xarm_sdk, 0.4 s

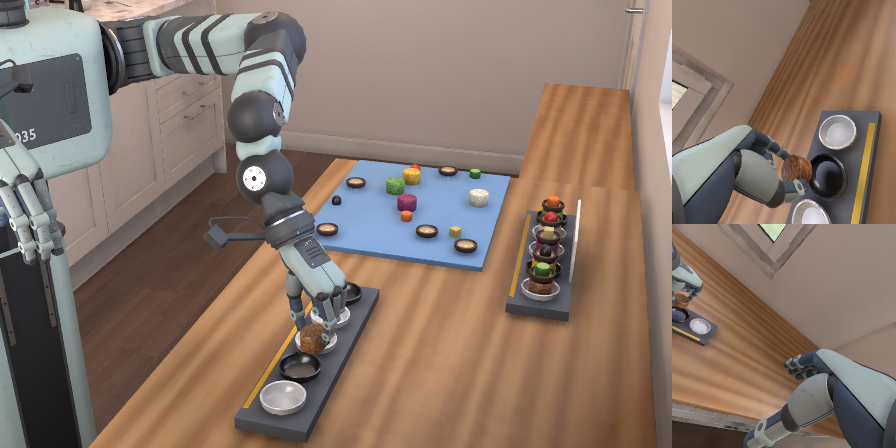R 511 -236 284, 0 0 -100, 100 0 0, 81, tips 13 -10 103, 18 89 104, 3 90 105, -11 90 102. L 627 52 80, 0 0 -100, -100 4 0, 17, tips 13 -18 104, 13 -59 105, 5 -37 58, -8 -35 52. Base. Camera 1221 -558 639, -61 66 -43, 74 67 0
right.set_servo_cartesian([510.8, -236.0, 284.4, -179.9, 0.0, 90.0])
right.set_gripper_position(850)
right.move_thumb(12.5, -10.3, 103.3)
right.move_index(17.8, 89.0, 104.3)
right.move_middle(3.3, 89.6, 105.3)
right.move_ring(-10.6, 89.9, 102.2)
left.set_servo_cartesian([626.6, 51.7, 79.6, 180.0, 0.0, -92.1])
left.set_gripper_position(183)
left.move_thumb(13.0, -17.8, 104.1)
left.move_index(12.7, -58.8, 105.2)
left.move_middle(5.2, -36.6, 57.8)
left.move_ring(-8.2, -34.6, 51.5)
base.move(0.0, 0.0, 0.0)

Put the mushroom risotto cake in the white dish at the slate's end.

right.set_servo_cartesian([510.7, -236.3, 284.4, -179.9, 0.0, 90.0])
left.set_servo_cartesian([641.9, -10.0, 72.9, 180.0, -0.2, -96.1])
left.set_gripper_position(25)
left.move_thumb(13.5, -21.8, 103.5)
left.move_index(13.5, -55.3, 104.8)
left.move_middle(5.2, -36.6, 58.6)
left.move_ring(-8.2, -34.7, 51.6)
base.move(-0.1, 0.0, 0.0)
